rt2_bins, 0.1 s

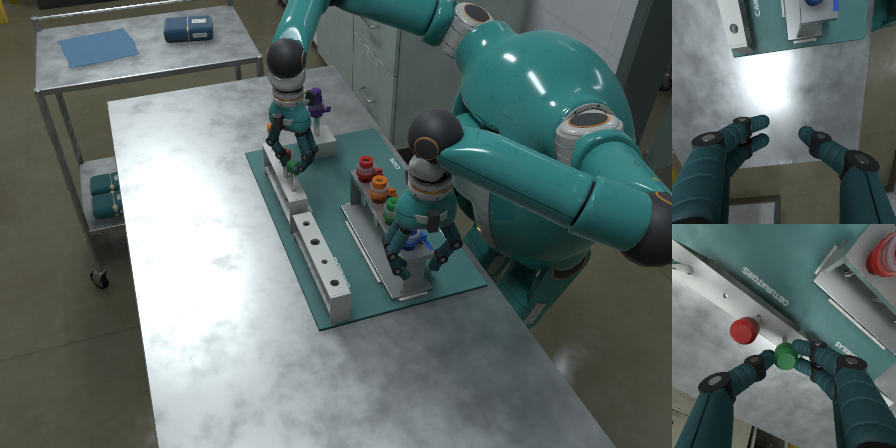R 493 -94 171, 0 0 -100, -66 75 0, 17, tips 0 -17 145, 12 16 146, -12 18 147. L 402 338 250, 1 0 -100, -99 16 -1, 32, tips 0 25 145, 12 -24 147, -12 -24 146. Base. Camera 743 970 945, -23 -72 -65, -95 31 0

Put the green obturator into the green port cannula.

0 128 128 142 128 128 128 250 128 128 128 128 128 128 128 128 128 128 128 128 128 128 128 191 128 128 128 128 128 128 128 128 128 128 128 128
